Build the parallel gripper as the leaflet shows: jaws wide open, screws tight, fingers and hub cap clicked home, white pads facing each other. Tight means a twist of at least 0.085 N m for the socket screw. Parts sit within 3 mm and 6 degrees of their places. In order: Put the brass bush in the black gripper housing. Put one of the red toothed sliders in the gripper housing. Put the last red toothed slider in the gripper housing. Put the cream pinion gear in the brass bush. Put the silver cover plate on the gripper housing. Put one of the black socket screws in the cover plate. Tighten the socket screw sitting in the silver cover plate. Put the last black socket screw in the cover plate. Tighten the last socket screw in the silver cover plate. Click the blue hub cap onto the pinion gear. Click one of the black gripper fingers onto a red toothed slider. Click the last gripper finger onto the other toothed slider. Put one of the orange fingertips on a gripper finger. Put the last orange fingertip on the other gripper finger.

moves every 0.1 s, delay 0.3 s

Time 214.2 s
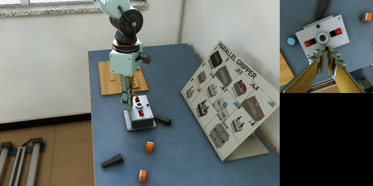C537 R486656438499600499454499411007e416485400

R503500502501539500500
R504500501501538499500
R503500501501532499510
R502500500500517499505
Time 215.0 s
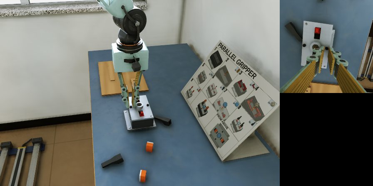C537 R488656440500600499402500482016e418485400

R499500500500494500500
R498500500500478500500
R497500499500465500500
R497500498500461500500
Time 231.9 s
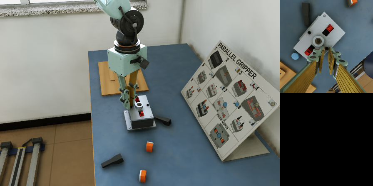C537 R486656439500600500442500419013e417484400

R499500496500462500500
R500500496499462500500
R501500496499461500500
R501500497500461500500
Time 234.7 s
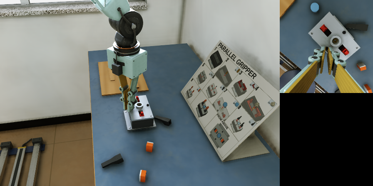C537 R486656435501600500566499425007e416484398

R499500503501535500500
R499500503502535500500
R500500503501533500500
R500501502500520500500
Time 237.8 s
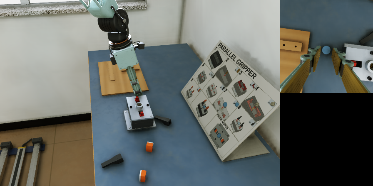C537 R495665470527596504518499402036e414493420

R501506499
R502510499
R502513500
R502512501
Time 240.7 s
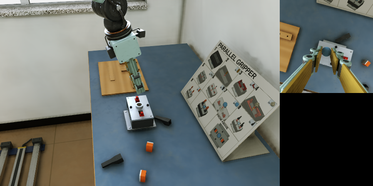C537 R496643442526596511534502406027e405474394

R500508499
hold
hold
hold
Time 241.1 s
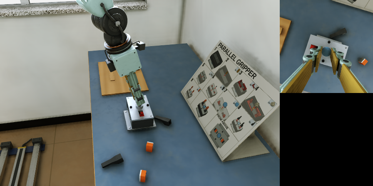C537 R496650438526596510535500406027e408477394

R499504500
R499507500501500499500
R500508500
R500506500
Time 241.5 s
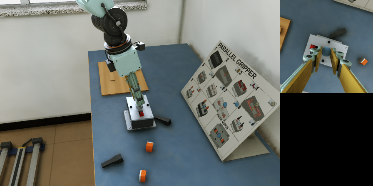C537 R495650438526596510535500406027e409477394

R500506500
R500505500
R500505500
R500506500
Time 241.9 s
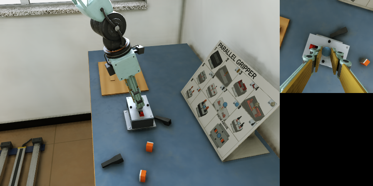C537 R495653438527596511535500406027e410478395

hold
hold
R500504500
R500501500
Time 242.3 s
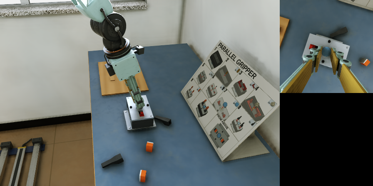C537 R495653438527596511535500406027e410478395

R500499500
R500498500
hold
hold
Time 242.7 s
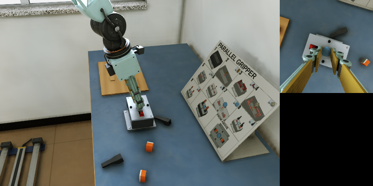C537 R495653438527596510535500406027e410478395

R500498500500500500510
R500498500500500500509
hold
hold
R500500500
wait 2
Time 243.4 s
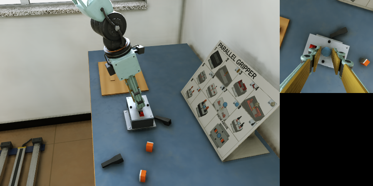C537 R495652438527596510535500406037e410478395

hold
R498493498
R495487494499500499500
R487486481498499498500
R481491469497499497493
R477495457498498497500
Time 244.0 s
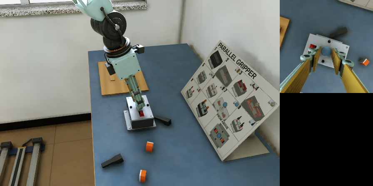C537 R495650437527596510535500406037e407476393

R474499451499497498500
R473501448499497498500
R473503449499498499500
R474505449500499500500
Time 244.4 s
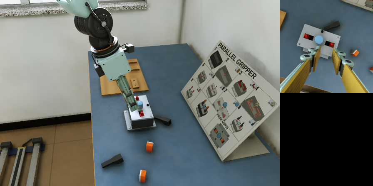C537 R486647422531594509538496408031e399468384

R475507448500499500500
R476512450500500501500
R479517454500501502500
R485524463499502503500
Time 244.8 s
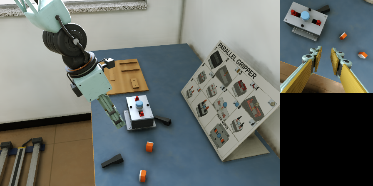C537 R474648399534593512541497409030e395463371

R492527474499502504500
R499524486498501504500
R502515494498500503500
R502507500
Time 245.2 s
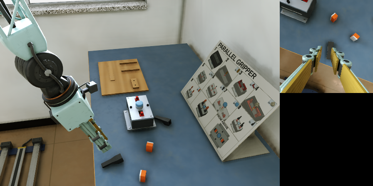C537 R465657381533593514541499409030e404467362

hold
hold
hold
hold
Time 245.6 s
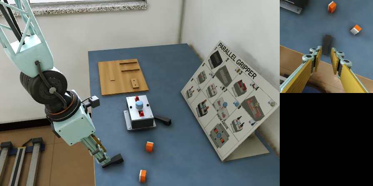C537 R465663379530595513541500409030e408469363

hold
R502508501500501500500
R503516502500502500500
R504519502
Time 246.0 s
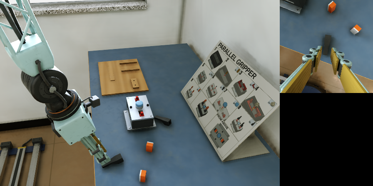C537 R466663379530595513541499409030e408469363

R503516501
R503514501
R502510501
R501504501
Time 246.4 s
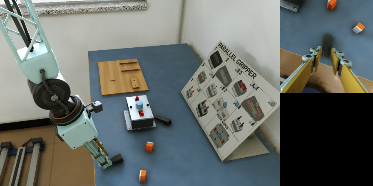C537 R467670380530595512539499408030e416475365

R500501500
hold
hold
R500500500500500500470
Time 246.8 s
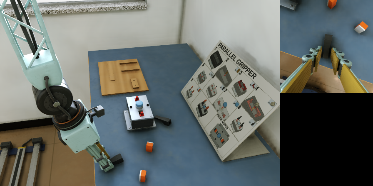C537 R468673380530595512539499408030e419477366

hold
hold
hold
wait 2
R500499500
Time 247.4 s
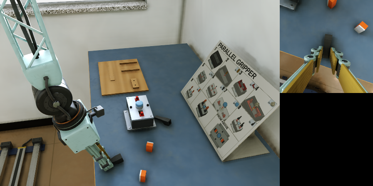C537 R468673380530595512539499408016e419477366

R500491500500501500500
R500480501500503500500
R500464503500508501500
R501453505500513502500
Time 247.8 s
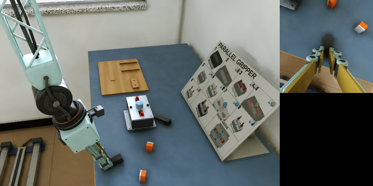C537 R468672380530595512538499408015e418476365

R503448509500518504500
R506450513500521505500
R507459516501520506500
R508468517504518507500
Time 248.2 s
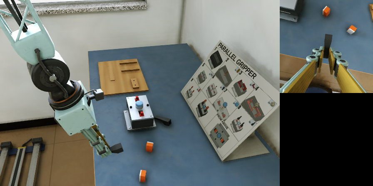C537 R468652382530595507520501402015e397464366

R509476519506517508500
R509478521507517509500
R511480524510519512500
R514484527514520515500
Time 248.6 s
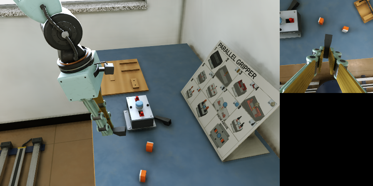C537 R471637389521598503490505401015e387459367

R516489530518521518500
R517494532522521520500
R518499533525521522500
R518503532527520523500
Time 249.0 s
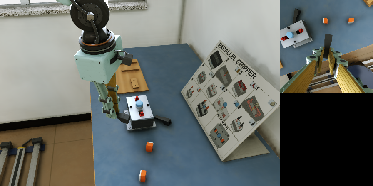C537 R477629401502599516458515411015e394462366

R517504530528518523500
R516505529529517522500
R516506529529516521500
R515507530529515520500
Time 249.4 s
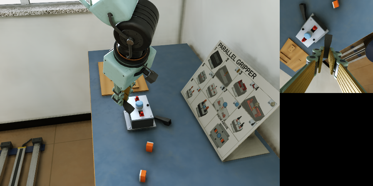C537 R483629413483588545431521431015e410471363

R514508530529514520500
R514510531528514519500
R515513532527513518500
R514519532524512516500
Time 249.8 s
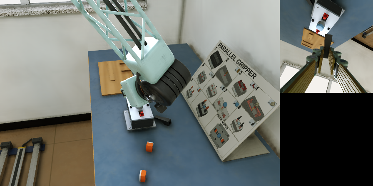C537 R490631428473552581410516459015e440494355

R512523529521510514500
R507522518514508510500
R503519507507505505500
R500511501502503502500
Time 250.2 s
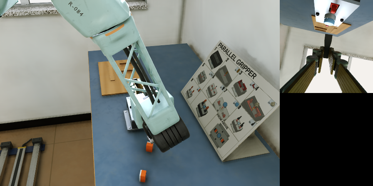C537 R495638442477516596403504477015e460519357

hold
hold
hold
R500504500
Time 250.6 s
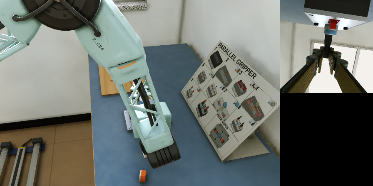C537 R496643444482508598402500481015e465527358

R500507500
R500508500
R500508500
R500508500
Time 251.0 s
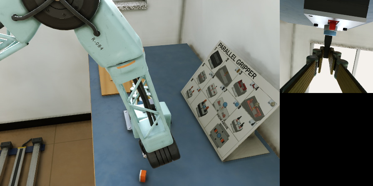C537 R496644444481509598402500481015e465528358

R500506500
R500505500
R500505500
R500507500
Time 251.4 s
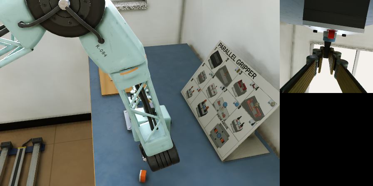C537 R496648444481509598402500481015e467531358

R500508500
R500508500
R500509500
hold
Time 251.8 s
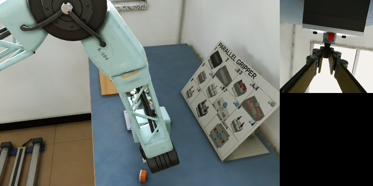C537 R496648444481508598402500481015e467532358

hold
R500506500
R500503500
R500500500
R500498500
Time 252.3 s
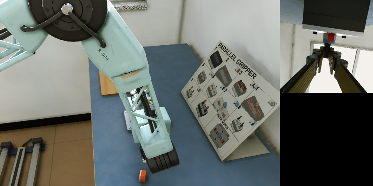C537 R496648444481507598402500481015e467532358

hold
hold
R500499500500500500510
R500499500500500500508
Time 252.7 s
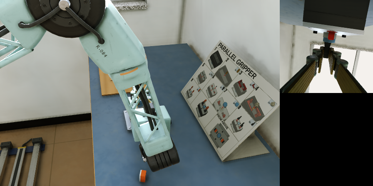C537 R496648444482509598402500481015e467531358

hold
hold
hold
hold
R501496494
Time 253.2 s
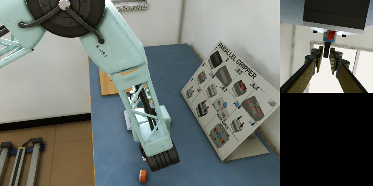C537 R496647444482509598402500481023e467531358

R502491487
R503486482
R504485481
R507484479497500497500
R510484480492500493511
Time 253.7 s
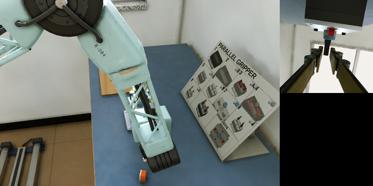C537 R497645440482509598402500482023e465528354

R518488486483500487500
R526496491475501482500
R527500497471500480500
R526503501469498479500
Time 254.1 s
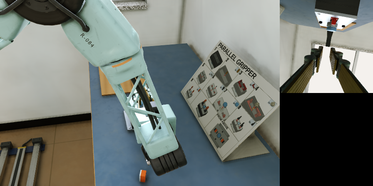C537 R501638431483519597402506482024e457515349

R523507504468497479500
R519509504468497480500
R516512503468496482500
R514514504468495484500
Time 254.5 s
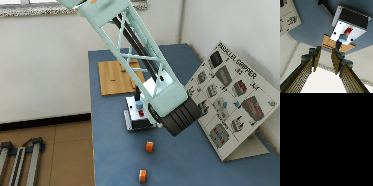C537 R512639430492558581407526472034e442496358

R511514504472495487500
R508512504476495489500
R506512503477495490500
R504514504478495492500
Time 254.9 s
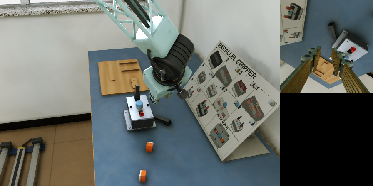C537 R519644431504587549418530452034e432489373

R504516504480495493500
R504516504480495494500
R503518504479495494500
R503521503478495495500
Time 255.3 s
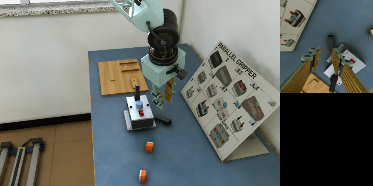C537 R521650432512597522426523437034e429489386

R504522502480495495500
R503519502484496496500
R501515501488497497500
hold
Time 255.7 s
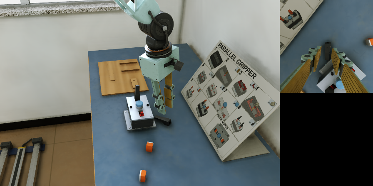C537 R523658433517598495433508427034e430496401

R499503500497500499500
hold
R500501501
hold
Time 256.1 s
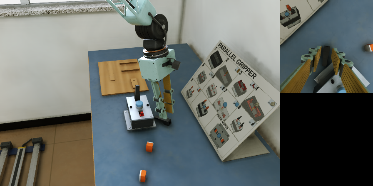C537 R524663433520596483436500424034e431500407

hold
R500506499
R501514498
R503519498
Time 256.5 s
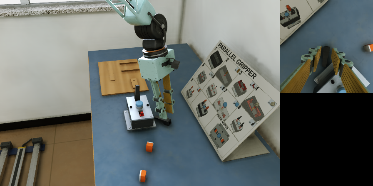C537 R524663434521596482435500424034e431501407

R502519498
R502515499
R502511499
R501506499
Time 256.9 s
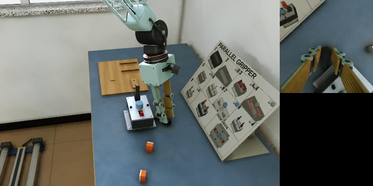C537 R525670433520596482435499424034e434505408

R500503499
hold
hold
R500500500500500500466
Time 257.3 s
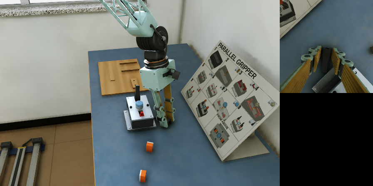C537 R525673432521596482435500424034e436507409

hold
hold
hold
hold
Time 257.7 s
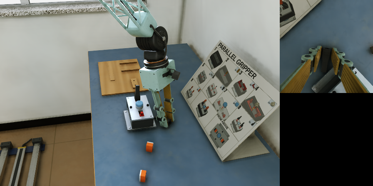C537 R525673432521596482435500424021e436506409

R500495500
R501487500500502500500
R506488501500513500500
R514496501500525500500
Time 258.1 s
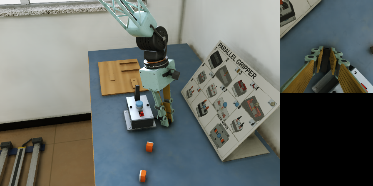C537 R525672432521596482435500424021e435506409

R515506501499524501500
R508509500499515500500
R503509500500507498500
R501507500500502498513
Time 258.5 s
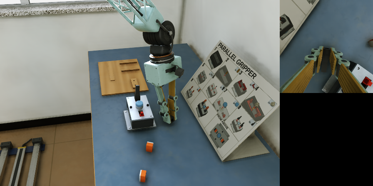C537 R529670433514596477417499444021e439511410

hold
hold
R500500500
hold
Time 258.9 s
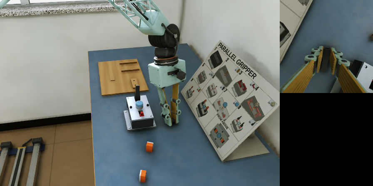C537 R530673433514596476414500450028e441514411

hold
hold
R499499502495500497500
R497497503489500494500
R496497506485500492500
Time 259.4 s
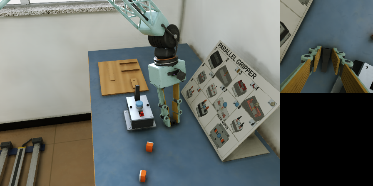C537 R530673433514596476414500450034e441514411

R497498504484500491500
R498500505483500490500
R498501505483500490500
R497502505485500491500
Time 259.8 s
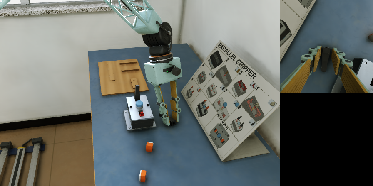C537 R529672434522590462414499450034e437517421

R498502504487500492500
R499501503491500495500
hold
hold
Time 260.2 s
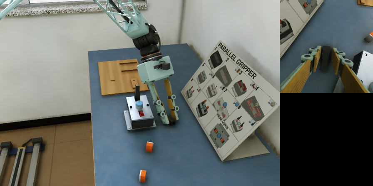C537 R528672436532577444413500450034e435525434

hold
R500501500500500500466
hold
hold
